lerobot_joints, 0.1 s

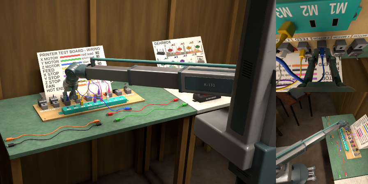R joints -31 82 233 230 -18 -56 39, 945 473 864, 50 0 -87, 1 100 1, 21. Torso joints 708. Base. Camera -798 1046 1691, 79 -47 -40, -49 -87 4
{"j1.pos": -31.1, "j2.pos": 81.5, "j3.pos": 233.1, "j4.pos": 230.3, "j5.pos": -17.8, "j6.pos": -56.5, "j7.pos": 38.7, "grip.pos": 22, "t1.pos": 707.8, "forward.pos": 0.0, "left.pos": 0.0, "turn_left.pos": 0.0}

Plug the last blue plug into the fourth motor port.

{"j1.pos": -31.6, "j2.pos": 83.0, "j3.pos": 224.9, "j4.pos": 222.2, "j5.pos": -17.7, "j6.pos": -58.1, "j7.pos": 38.7, "grip.pos": 22, "t1.pos": 707.8, "forward.pos": -0.1, "left.pos": 0.0, "turn_left.pos": 0.0}
